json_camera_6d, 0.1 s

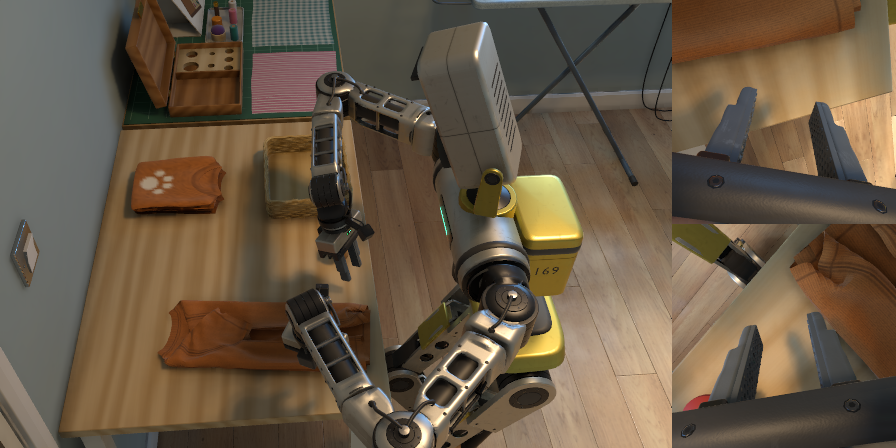R 32 95 1550, 24 77 59, -49 62 -61, 36. L -26 266 1376, 10 58 81, 91 26 -31, 43. Base. Camera 1271, 0 -69 -72
{"right": {"position": [0.032, 0.095, 1.550], "rotation": [0.837, 0.146, -0.528, -0.493, 0.620, -0.610], "gripper": 0.036}, "left": {"position": [-0.026, 0.266, 1.376], "rotation": [0.392, -0.769, 0.505, 0.914, 0.264, -0.308], "gripper": 0.043}, "base": [0.000, 0.000, 0.000]}

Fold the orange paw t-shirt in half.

{"right": {"position": [0.032, 0.098, 1.551], "rotation": [0.881, 0.064, -0.469, -0.400, 0.631, -0.665], "gripper": 0.036}, "left": {"position": [-0.013, 0.268, 1.376], "rotation": [0.511, -0.737, 0.442, 0.848, 0.348, -0.399], "gripper": 0.043}, "base": [0.000, 0.000, 0.000]}
